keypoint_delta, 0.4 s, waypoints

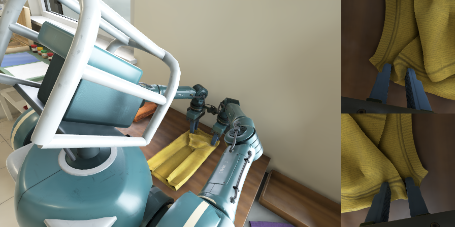R 289 598 685, -6 100 3, 60 1 80, 24. L 192 597 759, 6 100 -5, -60 0 -80, 23. Base. Camera 614, 7 56 83, 99 -12 0

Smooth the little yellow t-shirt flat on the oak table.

R497505496506500509494500493 L497505496506500508492500490 B500500500
